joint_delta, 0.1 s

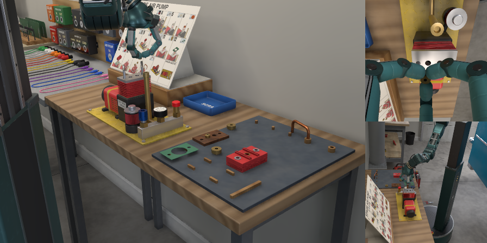R joints -96 44 66 -41 -104 -105, 92 526 198, 0 0 -100, -99 -15 0, 10, tips 0 -11 136, 8 4 136, -17 10 136. Torso joints 787. Base. Camera 253 -648 468, -3 93 -38, 100 2 -3

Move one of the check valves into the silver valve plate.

R489515444507527538490t500500499i496499497m505498497 B500500500
